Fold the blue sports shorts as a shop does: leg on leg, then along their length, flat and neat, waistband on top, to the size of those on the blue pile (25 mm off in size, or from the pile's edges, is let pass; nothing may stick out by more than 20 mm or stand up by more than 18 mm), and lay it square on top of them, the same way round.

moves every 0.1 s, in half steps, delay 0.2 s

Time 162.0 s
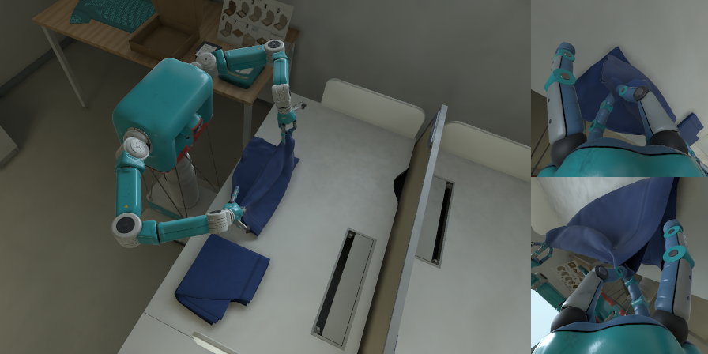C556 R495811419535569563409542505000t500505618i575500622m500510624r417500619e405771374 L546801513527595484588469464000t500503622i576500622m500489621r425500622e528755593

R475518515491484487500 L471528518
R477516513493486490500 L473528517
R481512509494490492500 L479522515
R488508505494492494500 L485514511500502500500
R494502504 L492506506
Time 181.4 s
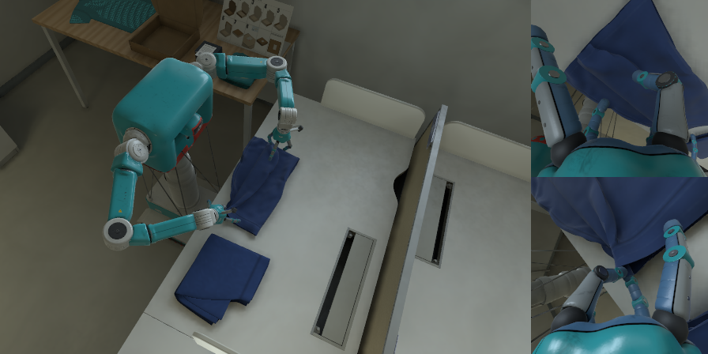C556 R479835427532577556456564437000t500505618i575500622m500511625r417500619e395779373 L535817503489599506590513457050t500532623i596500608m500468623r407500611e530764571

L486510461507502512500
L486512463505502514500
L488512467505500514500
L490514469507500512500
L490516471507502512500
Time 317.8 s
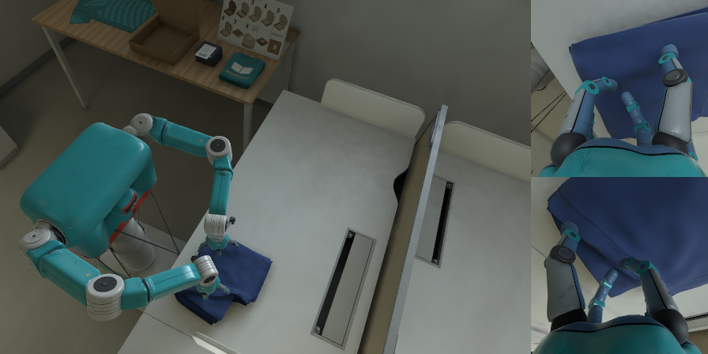C556 R471826342499600500599501483126t500427623i508500623m500571623r487500623e409746314 L476826382499600501598500518126t500573623i513500623m500429623r487500623e474764454

R518500497 L482500497500466500500
R518500497 L482502497500468500500
R518500499 L480500497500468500500
R518500499500502498500 L480500497500468498500
R518500497 L482500497500468498500
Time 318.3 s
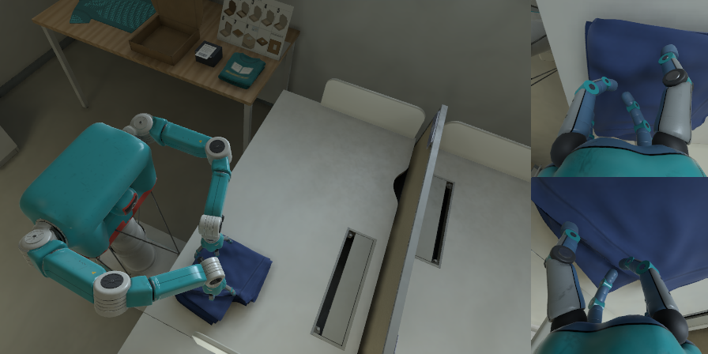C556 R477826341499600500598501483126t500427623i508500623m500571623r487500623e413750318 L470826381499600500586500551126t500573623i513500623m500429623r487500623e474764452

R518500497 L482500497500468500500
R518498497498502500500 L482498499498468500500
R518498499 L482498499498468500500
R518498497 L482500499500468500500
R520500497500502498500 L482500497500468500500
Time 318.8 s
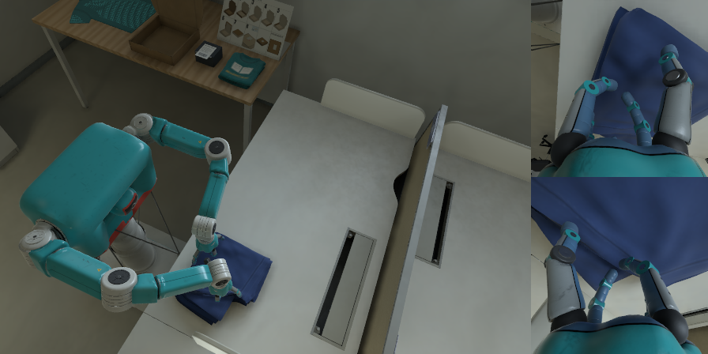C556 R482827341499600500598501481126t500427623i508500623m500571623r487500623e415753321 L466827380500600500569500572126t500573623i513500623m500429623r487500623e474763451

R518500497 L482500497500470500500
R514500499 L484500497500472500500
R512498499 L486498497500478500500
R510498501 L490498499500484500500
L494498500500490500500
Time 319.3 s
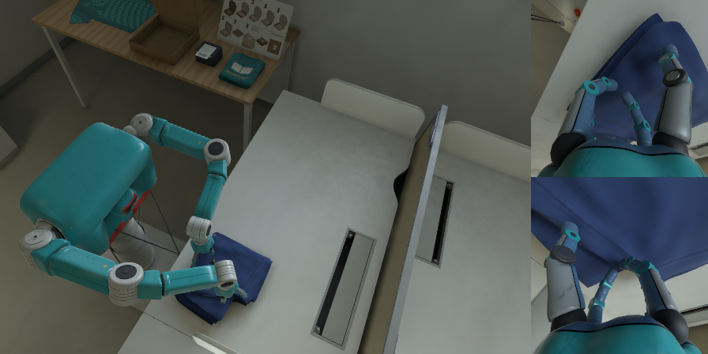C556 R488827340500600500598500480126t500427623i508500623m500571623r487500623e418758327 L462827379500600500544500590126t500573623i513500623m500429623r487500623e473763450

R500498500 L496498500
hold
L498498502500500500500
hold
R498500500 L500500500
R498504500 L500504500
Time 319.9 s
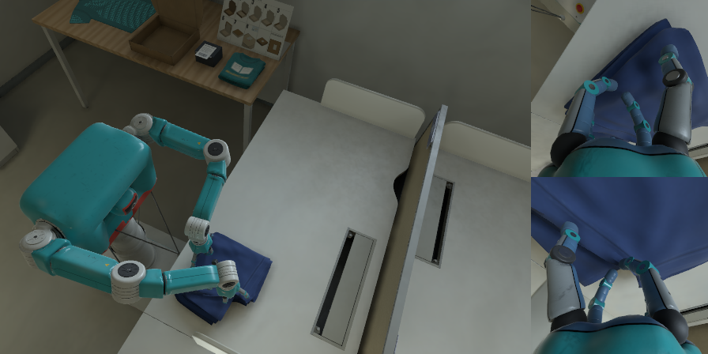C556 R488828340500600500598500480126t500427623i508500623m500571623r487500623e418758328 L461827379500600500540500592126t500573623i513500623m500429623r487500623e473763450

R500508502500502500500 L500508500
R500508502 L498508500
R498508500 L498508502
R498508500 L500508502
R498508502 L500510500
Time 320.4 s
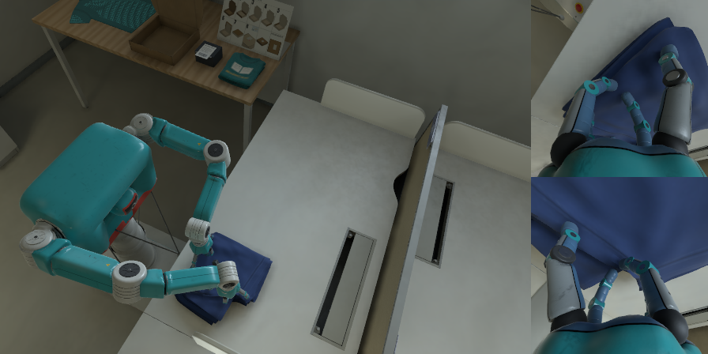C556 R488830340500600500598500479126t500427623i508500623m500571623r487500623e419760328 L461830379500600500540500592126t500573623i513500623m500429623r487500623e473765449

R498508502 L500510500
R498508500 L500508502
R500510500 L500508502
R500510500 L500510500
R498510500 L500512500
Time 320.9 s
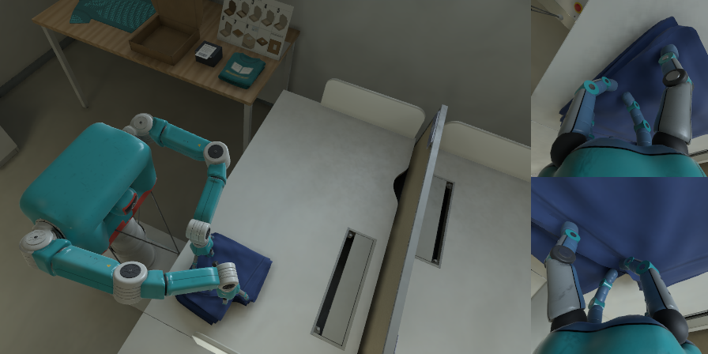C556 R488833340500600500598500479126t500427623i508500623m500571623r487500623e419762329 L461833379500600500540500592126t500573623i513500623m500429623r487500623e473766449

R498512500 L498512502
R500498500 L498496500
hold
hold
L498500502
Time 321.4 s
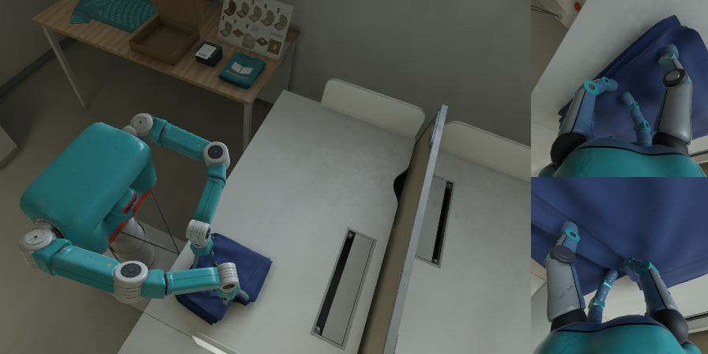C556 R489833340500600500598500479126t500427623i507500623m500571623r487500623e419762329 L461833379500600500540500592126t500573623i513500623m500429623r488500623e473767449

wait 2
R498500500
R498504500 L498506502
R498510500 L498510502
R498510500 L498510502
R498512500 L498510502
L498512502
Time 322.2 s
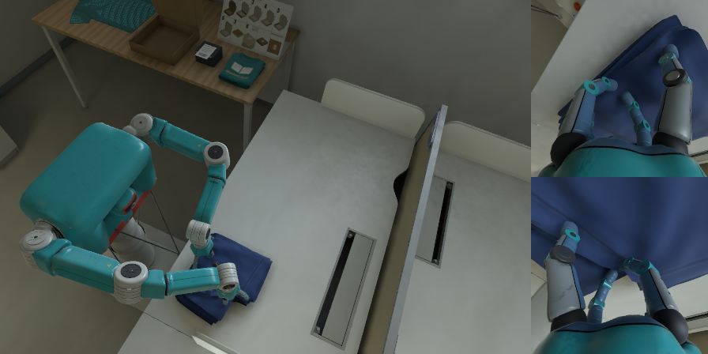C556 R488834340500600500598500479126t500427623i507500622m500571623r487500623e419763329 L461834379500600500540500592126t500573623i513500623m500429623r488500623e473767449

R498514498
L498512502
R498514498 L498514502
R498516498
L498514504
hold
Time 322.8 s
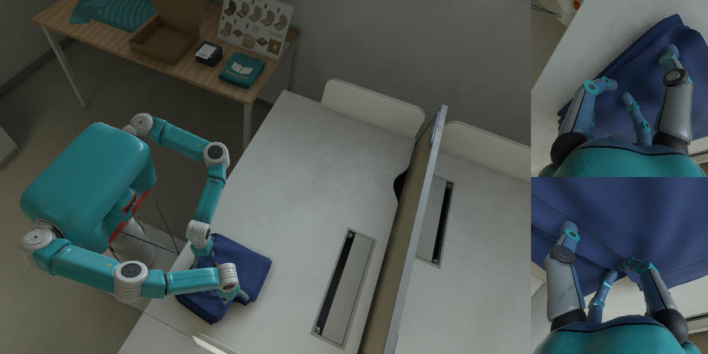C556 R488834340500600500598500479126t500427623i507500622m500571623r486500623e419763329 L461834378501600499540501592126t500573623i513500623m500429623r489500622e473767449

L498516502502500502500
hold
L498514504
R498516498
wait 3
L498516502
hold
hold
R498518498
hold
hold
R498502498 L498500504
R498486498 L498484504
R500468498 L498464502502502502500
R496450498 L498448504502504500500
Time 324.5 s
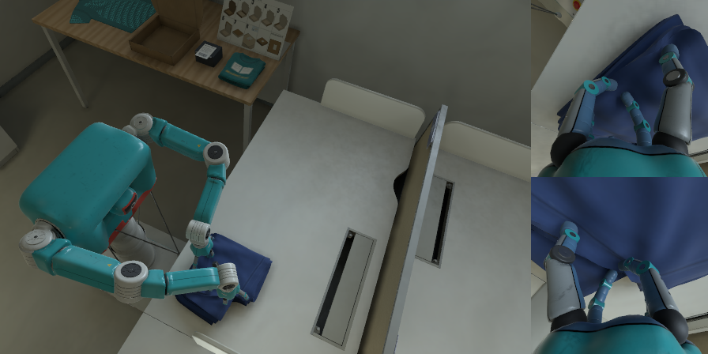C556 R488833340500600500598500479126t500427623i507500622m500571623r486500623e419762329 L461833379500600500539500592126t500573623i513500623m500428623r488500623e473767449

R484446497498500496500 L501450514502512498500
R468454494498500494500 L507460524500522498500
R450464493498500494500 L512466537498526498500
R460478498 L508480529498518498500
hold
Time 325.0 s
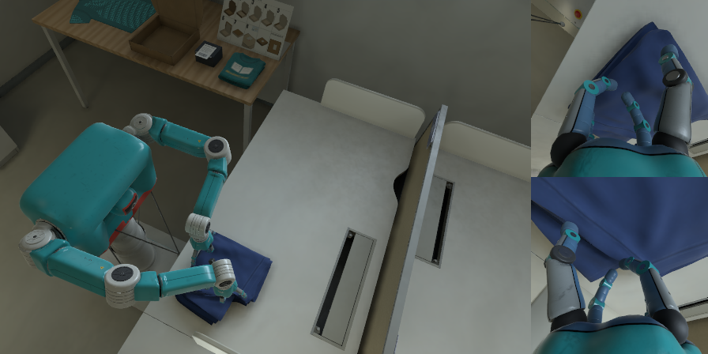C556 R484822338503600499598497479126t500427623i508500623m500571623r487500623e413750319 L463822383501600500550499586126t500573623i513500623m500429623r487500623e475760455

R498498500
hold
hold
R488494503500500498500 L502494508500504500500
R478492503 L505492518500510498500
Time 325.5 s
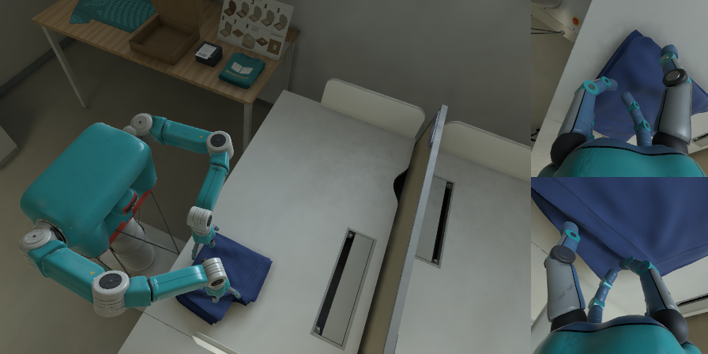C556 R480820338504600499598496479126t500427623i508500623m500571623r487500623e412748317 L464821385502600500555499584126t500573623i513500623m500429623r487500623e475759456

R464486504498500498500 L508488529500514498500
R454484507498500496500 L510486535500518498500
R445482509498500494500 L512484541498522496500
R439482511 L513482545498526496500
R439480511500498496500 L515482547500526496500
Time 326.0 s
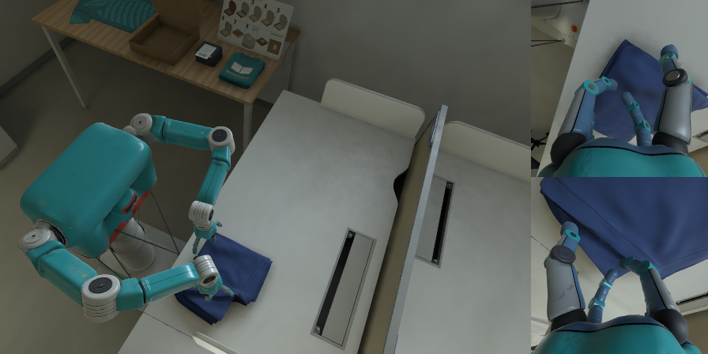C556 R472818339507600498598493479126t500427623i508500623m500571623r487500623e405741310 L466819392503600499565499576126t500573623i513500623m500429623r487500623e477757465

R439482511498498494500 L517482547500526496500
R439482509498500494500e461464480 L515482547500526496500
R439482509498500496500 L515482549500526496500
R439480511498500496500 L515482547500524496500
R439482509500500496500 L515482545500524496500
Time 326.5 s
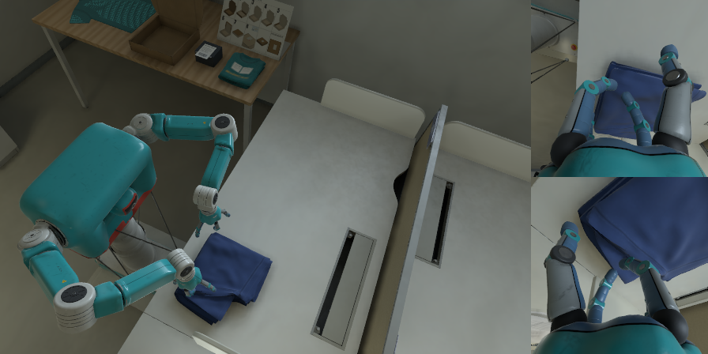C556 R456813342512599497597488480126t500427623i508500623m500571623r487500623e394732303 L471814405507600497582496558126t500573623i513500623m500429623r487500623e478755479

R443482509500500496500 L514482543500524498500
R450484507498500496500 L512484539500520498500
R462486506 L508488531500516498500
R472490504 L505492520500512498500
R486494503500500500500 L503494510
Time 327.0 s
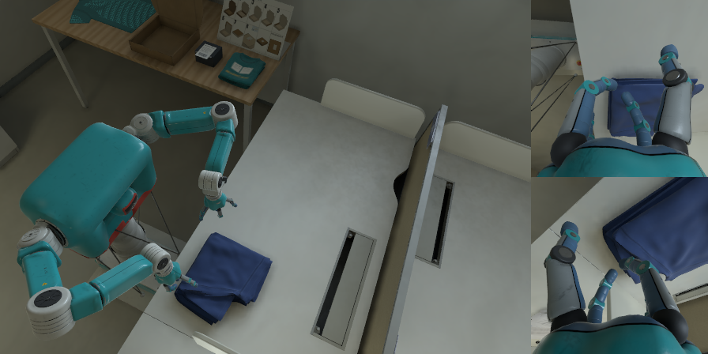C556 R442809344516599496597483480126t500427623i508500623m500571623r487500623e386727299 L475811415508600495591494540126t500573623i513500623m500429623r487500623e477753489

hold
R498498500
hold
Lt500494500i503500500m500502499r496500500
Lt500482503m500512503
Lt500462504m500521504
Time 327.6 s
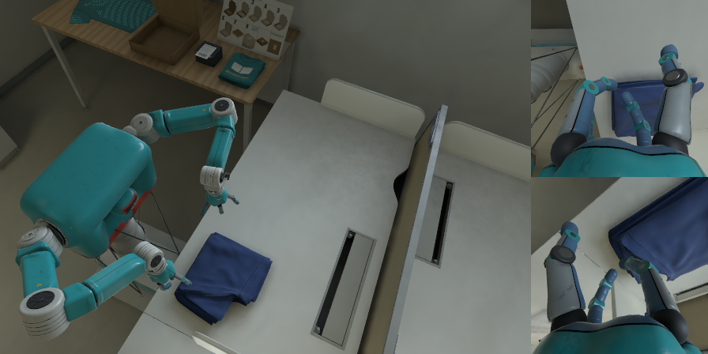C556 R438808344516599496597483480126t500427623i508500623m500571623r487500623e384726298 L476810418509599495593493535126t500572623i513500623m500429623r487500623e477753493

Lt500463501m500521504
Lt500467497m500521502
Lt500478496m500521500
Lm500520498
Lm500520497
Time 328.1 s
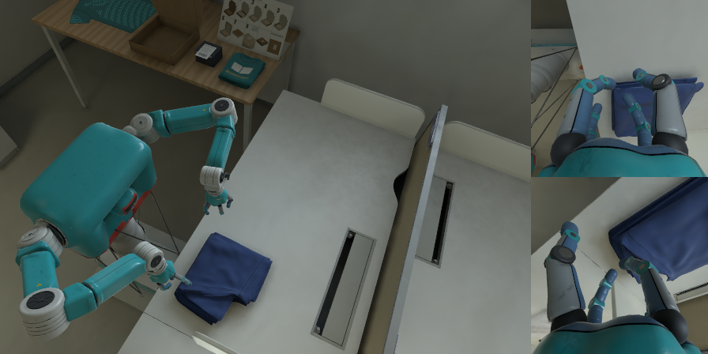C556 R438809344516599496597483480126t500427623i508500623m500571623r487500623e384726298 L476810418509599495593493535064t500529626i516500623m500452628r483500623e477753493

Lm500518496
Lm500513497
hold
hold
hold
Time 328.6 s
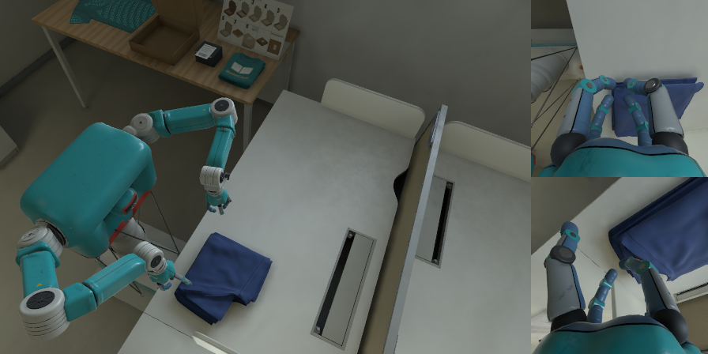C556 R438809344516599496597483480126t500427623i508500623m500571623r487500623e384726298 L476810418509599495593493535023t500517623i516500623m500480624r483500623e477753493

R520496499e512498509 L499498488
R544498496e525504515 L499498474
R566500494502500502500e537514520 L502498460500500502500
R583500491502502504500 L501500450502500502500
R593500489502502504500 L501500444502500502500
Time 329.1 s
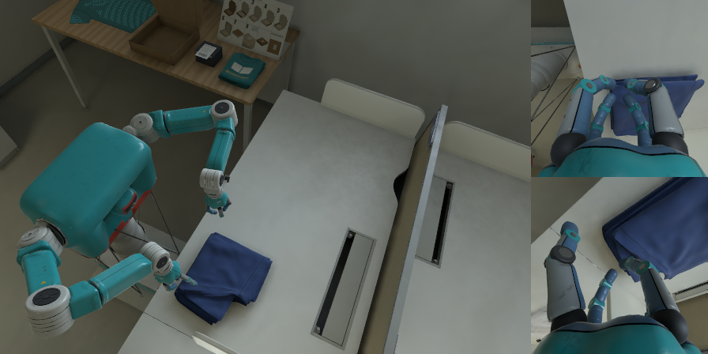C556 R447809343516599496597484480126t500427623i508500623m500571623r487500623e389727301 L476810413508600495593494535020t500516623i516500623m500483623r483500623e478753487

R597502489502502504500 L501502442502500502500
R593506491500502504500 L501504444502500504500
R585508491500502502500 L501506448
R577508492502502502500 L501508454500500502500
R569508492502502504500 L500508458500498502500
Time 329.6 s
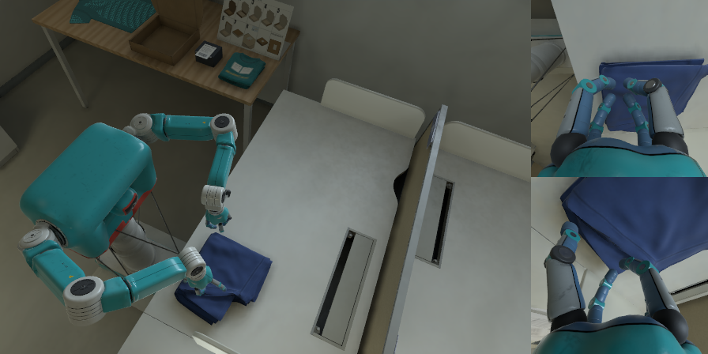C556 R473811341511599497597489478126t500427623i508500623m500571623r487500623e404738311 L477812397505600497593496535020t500516623i516500623m500483623r483500623e478755471

R560512493500502504500 L502510464502498502500
R554514495500504502500 L502512470502500502500
R544516494502504502500 L499514474500500502500
R534518496502502502500 L499518478500500502500
R524520497500502504500 L499520484502500502500
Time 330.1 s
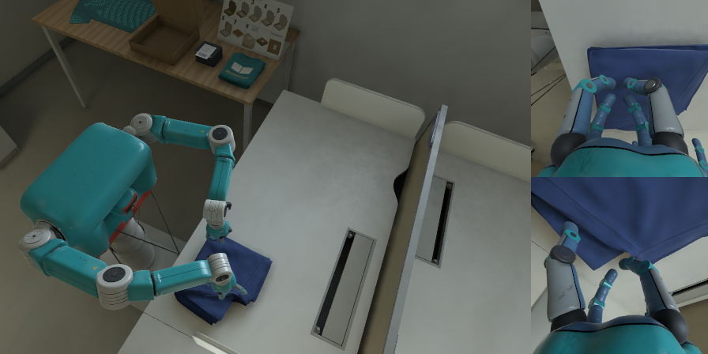C556 R489815339506600499597494475126t500427623i508500623m500571623r487500623e416750324 L477816387503600498593498536020t500516623i516500623m500483623r483500623e476758461

R518522499500502504500 L499520490502500504500
R510526501500502502500 L498524496
R502530500 L500528500
R498530500500500500500 L498530500
R500526500 L498528500
